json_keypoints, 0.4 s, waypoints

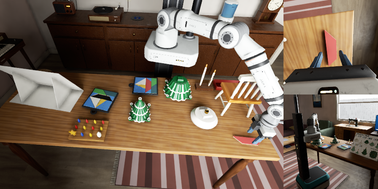R 507 551 46, 0 0 -100, 99 15 0, 55. Base. Camera 1067 81 774, -69 -16 -71, -25 97 2
{"arm": {"points": [507.3, 551.7, 166.0, 470.2, 545.8, 46.1, 544.3, 556.8, 46.0]}, "base": [0.0, 0.0, 0.000]}

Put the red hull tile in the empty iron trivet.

{"arm": {"points": [510.9, 552.0, 137.5, 473.8, 546.3, 17.6, 548.0, 556.7, 17.5]}}
